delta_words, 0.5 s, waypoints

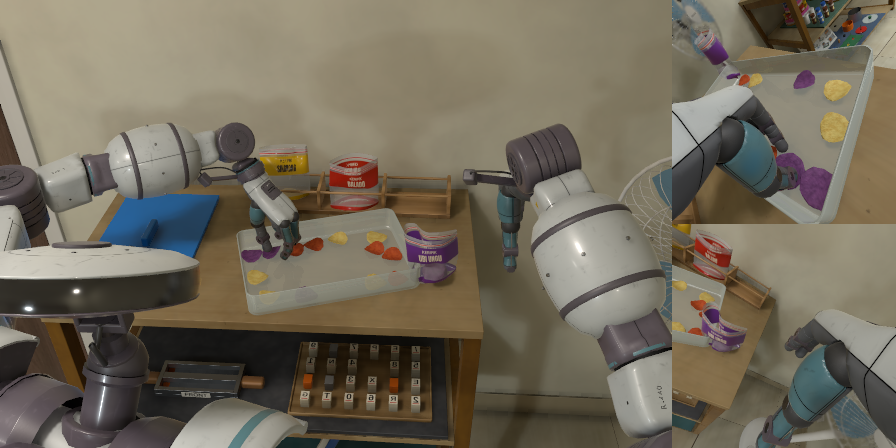R 272 719 965, 0 100 0, 18 0 98, 119, tips 21 -14 152, 30 130 154, 6 130 155. L -169 921 1217, -5 100 2, -86 -6 51, 12, tips 22 -35 153, 23 -81 155, 8 -54 93. Camera 947, -2 58 82, 100 4 0

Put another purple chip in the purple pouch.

R right 0t500500500i500500500m500500500 L left 6 away 4 tipnear 1 tipright 1 close 10t500493500i501507500m500500500
